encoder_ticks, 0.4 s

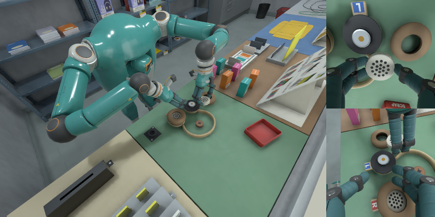R joints 76 59 -42 125 84 -63 88, 441 -13 103, 13 67 -73, 98 -20 0, 40, tips 0 -29 146, 12 28 146, -12 28 147. L joints 95 49 -55 105 -102 99 158, 508 90 72, 13 -1 -99, 10 100 0, 43, tips 0 31 145, 12 -30 146, -12 -29 146. Torso joints 404. Base. Camera 775 -363 578, -54 41 -74, 68 73 -10
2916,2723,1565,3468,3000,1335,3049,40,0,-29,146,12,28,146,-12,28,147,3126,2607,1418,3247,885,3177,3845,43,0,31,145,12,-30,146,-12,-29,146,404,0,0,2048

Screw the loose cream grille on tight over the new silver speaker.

2779,2770,1631,3493,3035,1477,2943,40,0,-29,145,12,28,147,-12,28,147,3150,2521,1407,3141,929,3205,3877,28,0,-6,129,12,-1,136,-12,0,135,404,0,0,2048
